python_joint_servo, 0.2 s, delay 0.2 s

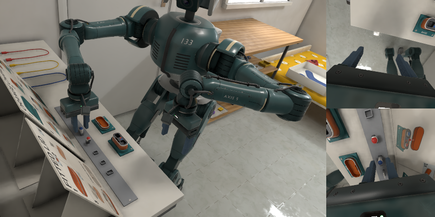R joints 89 19 -91 78 -90 89 -16, 521 -64 820, -1 1 -100, 97 -26 -1, 28. L joints 104 58 -95 115 99 -93 41, 409 241 891, 0 0 -100, -26 -97 0, 88. Torso joints 264. Base. Camera 959 471 1429, -72 -38 -58, -57 80 17
right.servo_j([1.554, 0.335, -1.581, 1.359, -1.572, 1.547, -0.286])
right.gripper.move(0.028)
left.servo_j([1.813, 1.009, -1.662, 1.999, 1.733, -1.619, 0.723])
left.gripper.move(0.088)
torso.move(0.264)
base.move(0.000, 0.000, 0.000)

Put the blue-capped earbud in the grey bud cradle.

right.gripper.move(0.000)
